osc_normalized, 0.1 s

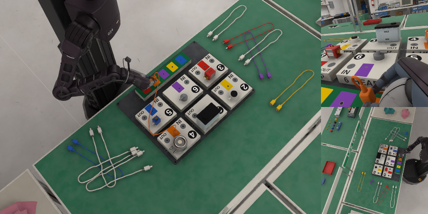R 351 -73 71, 29 72 -64, 94 -35 3, 5, tips 11 27 104, 13 51 106, 5 38 52, -9 36 47, -19 35 42. Base. Camera 836 -773 1486, -24 37 -90, 89 46 -5

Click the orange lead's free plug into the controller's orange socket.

[0.001, 0.009, -0.008, -0.012, 0.016, 0.000, 1.00, 0.000, 0.000, 0.000, 0.000, 0.000, 0.000, 0.000, 0.000, 0.000, 0.000, 0.000, 0.000, 0.000, 0.000, 0.000, 0.000, 0.000, 0.000]
